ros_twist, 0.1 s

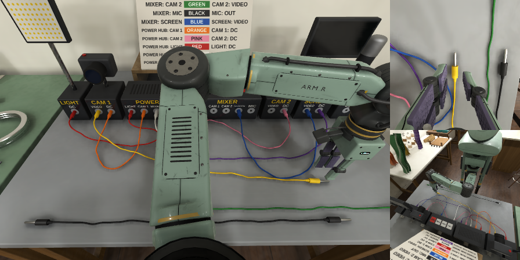R 513 -351 892, 0 -5 -100, -100 5 0, 26. Base. Head 0 46. Camera 237 0 1322, 70 0 -72, 0 -100 0

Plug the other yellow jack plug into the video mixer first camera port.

twist: {linear: {x: 0.003, y: 0.038, z: -0.050}, angular: {x: 0.00, y: 0.00, z: 0.00}}
gripper: {position: 0.026}
cmd_vel: {linear: {x: 0.000, y: 0.000}, angular: {z: 0.00}}
head: {pan: 0.00, tilt: 0.00}
